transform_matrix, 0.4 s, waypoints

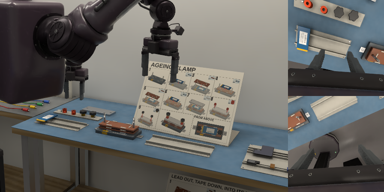R 413 -239 295, 0 0 -100, 0 -100 0, 110. L 418 221 124, 0 0 -100, 50 -87 0, 55. Base. Camera -501 -989 549, 72 64 -27, 67 -74 4
right matrix: 1.000 0.000 -0.002 0.413 0.000 -1.000 0.003 -0.239 -0.002 -0.003 -1.000 0.295; gripper: 0.110
left matrix: 0.867 0.498 0.001 0.418 0.498 -0.867 0.003 0.221 0.002 -0.002 -1.000 0.124; gripper: 0.055
base: 0.000 0.000 0.000

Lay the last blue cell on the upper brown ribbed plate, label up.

right matrix: 1.000 0.000 -0.002 0.413 0.000 -1.000 0.001 -0.238 -0.002 -0.001 -1.000 0.295
left matrix: 0.867 0.498 0.001 0.418 0.498 -0.867 0.001 0.222 0.001 0.000 -1.000 0.124
base: 0.003 -0.030 0.066
